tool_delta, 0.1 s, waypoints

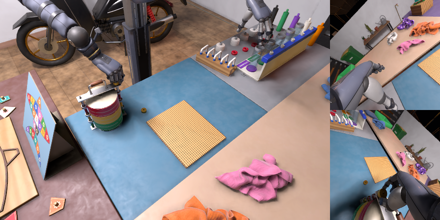R -207 591 663, 0 100 0, 96 0 -29, 13, tips 14 27 125, 17 64 125, 7 45 69, -10 42 62, -22 41 56. L 341 425 747, 0 100 0, -56 0 83, 96, tips 15 12 123, 21 -106 124, 4 -106 125, -13 -107 122, -28 -104 102. Base. Camera 818, 1 76 65, 100 -1 0

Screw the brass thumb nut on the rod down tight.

R501500499500500500506t503496500i497505500m500500499r500500499l500500500 L500501500 B500500500
